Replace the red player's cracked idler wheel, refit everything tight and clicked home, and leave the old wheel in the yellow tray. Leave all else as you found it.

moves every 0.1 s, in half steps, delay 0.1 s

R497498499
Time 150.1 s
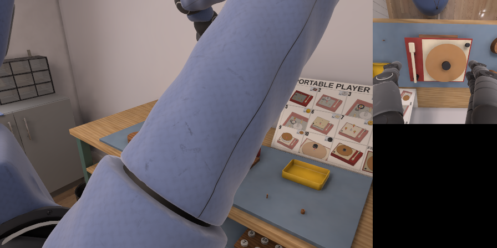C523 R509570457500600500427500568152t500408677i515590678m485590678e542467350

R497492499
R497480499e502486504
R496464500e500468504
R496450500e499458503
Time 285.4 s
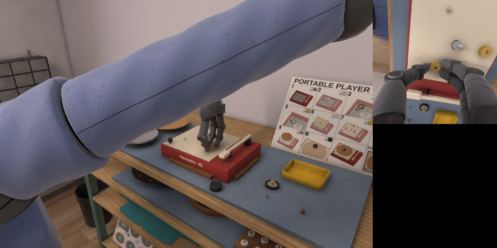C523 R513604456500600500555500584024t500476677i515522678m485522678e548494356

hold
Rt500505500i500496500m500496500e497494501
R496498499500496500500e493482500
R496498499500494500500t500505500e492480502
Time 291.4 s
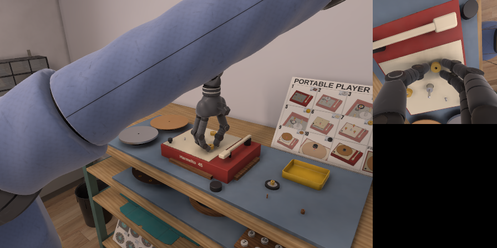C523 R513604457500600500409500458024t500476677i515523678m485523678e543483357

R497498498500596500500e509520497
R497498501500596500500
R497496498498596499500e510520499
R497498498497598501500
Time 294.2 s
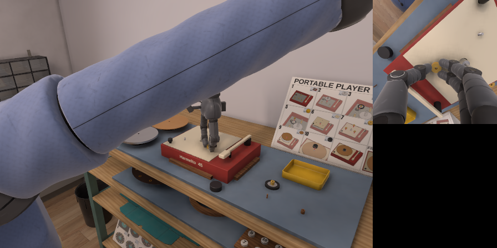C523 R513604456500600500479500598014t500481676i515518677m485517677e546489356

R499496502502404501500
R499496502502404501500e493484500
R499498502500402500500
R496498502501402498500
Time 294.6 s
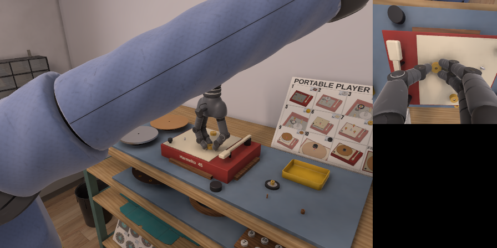C523 R513604456499600500419499559014t500482676i515518678m485517677e545486356

R496498502501404498500e492486502
R497496501500404500500
R494496501500402500500e491484503
R494498501502404501500
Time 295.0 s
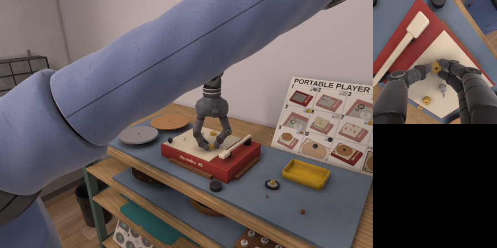C523 R514604457500600500400500491014t500482676i515518678m485518677e542482357

R496496499502404501500e492484502
R496498499500404500500
R494498498501404498500e488482507
R494498498501404498500
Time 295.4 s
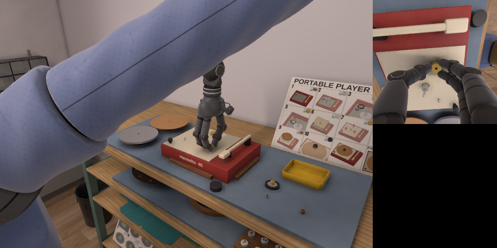C523 R513604457499600500431500427014t500481676i515517677m485518678e540478358

R494498498500404500500e489484505
R497498498500404500500
R497498498502404501500e489482502
R495498497502404501500
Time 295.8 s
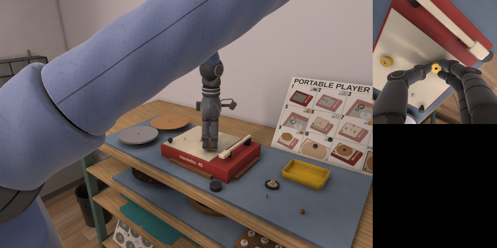C523 R513604457500600500496500400014t500481676i515517677m485517677e537473359

R495498497500404500500
R497498498500404500500e484480506
R498498496501404498500
R498498496501404498500
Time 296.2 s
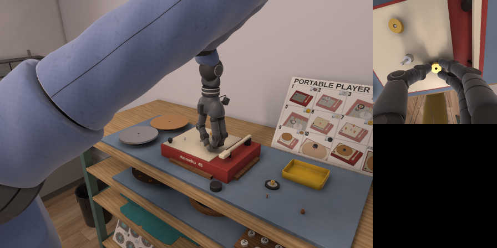C523 R512604457499600500563500422014t500481676i515517677m485517677e534468360

R498498496500404500500e486482507
R498498496500402500500
R498498496500402500500e484480506
R499498497500414500500
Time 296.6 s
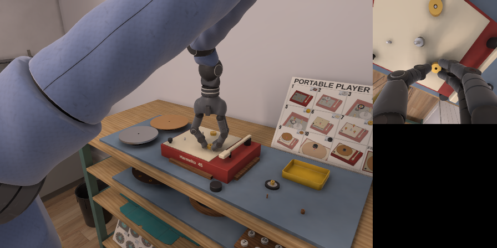C523 R512604457500600500599500484014t500481676i515517677m485517677e530463361

R498498499500448500500
hold
hold
hold
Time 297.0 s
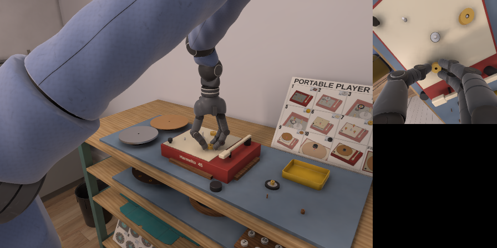C523 R512604457500600500597500525014t500481676i515517677m485517677e527461362

R498496499
Rt500507497i500497499m500495498e514516493
R497494501e521524490
R498492499500500500500e520522492
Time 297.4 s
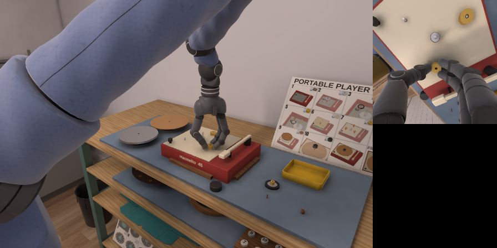C523 R512604456500600500597500525014t500481676i515517677m485517677e528462362

R497488501e517518492
R496488499e517520492
R496486499e516518491
R497484501e513516492
